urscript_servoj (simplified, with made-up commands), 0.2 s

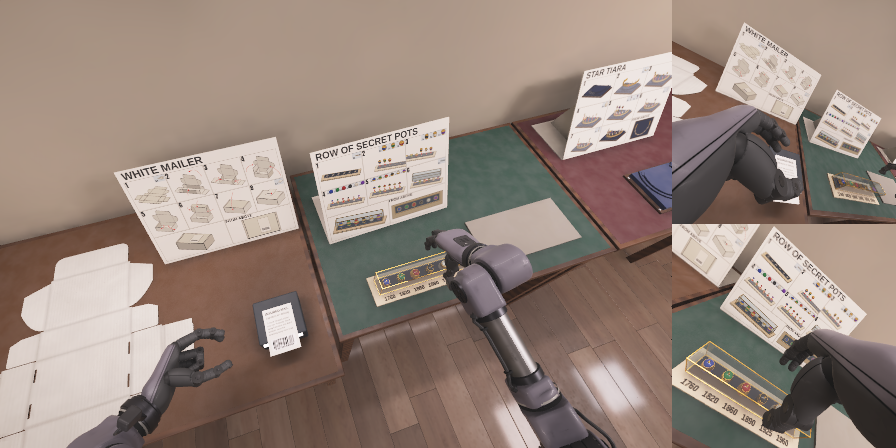R joints -9 22 118 15 -70 10, 438 -358 162, 1 -2 -100, 100 0 1, 67, tips 15 6 125, 24 88 125, 5 89 126, -11 40 66, -27 38 59. L joints -26 23 134 52 -51 51, 369 171 236, 8 -90 -43, -96 -19 22, 48, tips 15 -15 124, 23 -78 126, 5 -78 126, -11 -40 66, -27 -37 59. Torso joints 581. Base. Head -17 60. Camera 223 -20 877, 47 -15 -87, -30 -96 0
right: servoj([-0.1508, 0.3869, 2.0566, 0.2685, -1.2245, 0.1788])
right: rq_move(76)
right: set_thumb([0.015, 0.006, 0.125])
right: set_index([0.024, 0.088, 0.125])
right: set_middle([0.005, 0.089, 0.126])
right: set_ring([-0.011, 0.040, 0.066])
right: set_little([-0.027, 0.038, 0.059])
left: servoj([-0.4472, 0.4053, 2.3436, 0.9086, -0.8925, 0.8906])
left: rq_move(129)
left: set_thumb([0.015, -0.015, 0.124])
left: set_index([0.023, -0.078, 0.126])
left: set_middle([0.005, -0.078, 0.126])
left: set_ring([-0.011, -0.040, 0.066])
left: set_little([-0.027, -0.037, 0.059])
set_torso([0.581])
set_base([0.000, 0.000, 0.0000])
set_head([-0.3004, 1.0505])

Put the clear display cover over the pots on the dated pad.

right: servoj([-0.1631, 0.4086, 2.0960, 0.2785, -1.2487, 0.2020])
right: rq_move(75)
right: set_index([0.024, 0.089, 0.125])
right: set_ring([-0.012, 0.040, 0.066])
left: servoj([-0.4471, 0.4042, 2.3438, 0.9078, -0.8932, 0.8904])
left: rq_move(128)
left: set_middle([0.005, -0.078, 0.125])
left: set_ring([-0.012, -0.040, 0.066])
left: set_little([-0.027, -0.038, 0.059])
